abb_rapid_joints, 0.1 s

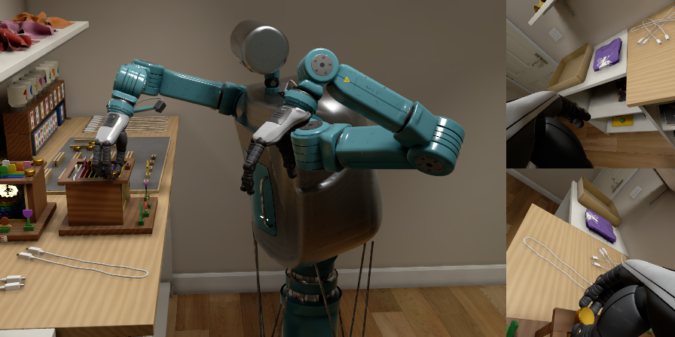R joints 120 18 -87 96 84 -66 37, 537 43 154, 0 -1 -100, 70 71 -1, 20, tips 15 30 124, 24 65 125, 6 66 125. L joints 92 123 -33 130 104 -91 39, 297 469 246, 0 0 -100, -91 -42 0, 96, tips 15 12 123, 21 -106 124, 4 -106 125. Torso joints 178. Base. Camera 705 1598 638, -30 -91 -30, -95 31 1
T_ROB_R: MoveAbsJ [119.9,17.8,-87.3,95.6,84.1,-65.8,37.0], vmax, fine, tool0;
T_ROB_R: g_MoveTo 20.2;
T_ROB_R: Set_thumb [15.3,30.1,124.0];
T_ROB_R: Set_index [24.1,64.7,125.1];
T_ROB_R: Set_middle [6.3,65.7,124.6];
T_ROB_L: MoveAbsJ [91.9,122.8,-32.6,129.7,103.6,-91.0,39.0], vmax, fine, tool0;
T_ROB_L: g_MoveTo 96.0;
T_ROB_L: Set_thumb [15.2,12.0,123.1];
T_ROB_L: Set_index [21.2,-105.7,124.2];
T_ROB_L: Set_middle [4.1,-106.2,125.3];
Set_torso [178.5];
Set_base [0.0,0.0,0.0];

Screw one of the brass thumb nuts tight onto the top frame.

T_ROB_R: MoveAbsJ [121.8,16.6,-89.0,97.7,79.2,-68.8,50.9], vmax, fine, tool0;
T_ROB_R: g_MoveTo 4.1;
T_ROB_R: Set_thumb [15.3,34.1,123.0];
T_ROB_R: Set_index [23.1,62.7,125.1];
T_ROB_R: Set_middle [6.3,63.4,125.0];
T_ROB_L: MoveAbsJ [92.0,122.9,-32.7,129.7,103.6,-90.9,38.9], vmax, fine, tool0;
Set_base [-0.1,-0.2,0.0];
